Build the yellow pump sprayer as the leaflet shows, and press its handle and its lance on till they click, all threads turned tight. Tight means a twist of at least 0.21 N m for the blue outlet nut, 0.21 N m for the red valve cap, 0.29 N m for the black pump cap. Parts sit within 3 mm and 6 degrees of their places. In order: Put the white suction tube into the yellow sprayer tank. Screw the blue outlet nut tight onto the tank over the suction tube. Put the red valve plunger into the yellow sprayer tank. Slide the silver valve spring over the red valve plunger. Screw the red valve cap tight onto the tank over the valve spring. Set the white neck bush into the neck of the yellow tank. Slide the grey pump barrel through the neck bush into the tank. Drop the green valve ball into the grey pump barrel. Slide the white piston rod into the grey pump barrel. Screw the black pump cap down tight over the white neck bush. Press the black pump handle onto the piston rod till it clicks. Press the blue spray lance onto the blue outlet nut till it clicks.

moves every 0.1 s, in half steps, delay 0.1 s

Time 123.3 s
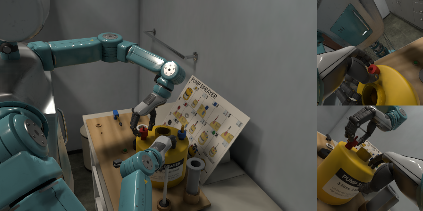C527 R513634419527583548540445573070t515504624i524589625m506589626e490617306 L494622440500600501573499568036t515478624i524428625m506427626e459564490

L500500500497390499500e429486574
L502500499500390500500
L500500500500394500500e432468553
L500500500497404499500e446450534
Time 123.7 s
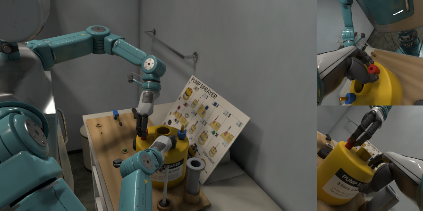C527 R513634420527583548540445573070t515504624i524589625m506589625e490618306 L494622440500600502491498600036t515478624i524428625m507428625e441560507

L502500499499412498500
R502522499 L502500499499424498500e477428498
R502526499 L499500498497436499500
R502530499 L500500500497442499500e491468497
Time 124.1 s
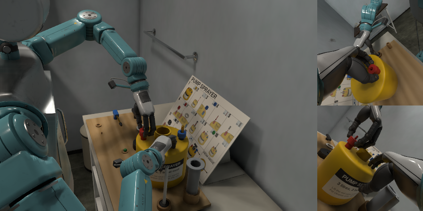C527 R514635420527583548539444573070t515504624i524589625m506589625e490618306 L494622440500600501439499579036t515478624i524428625m507428625e436545508

R502534499i499500501 L500502500498444501500e494510506
R503534501m500488501e499504503 L502502499500434500500e500548514
Rm500487501e502502506 L503502501500418500500
R503532501 L507498503499406498500
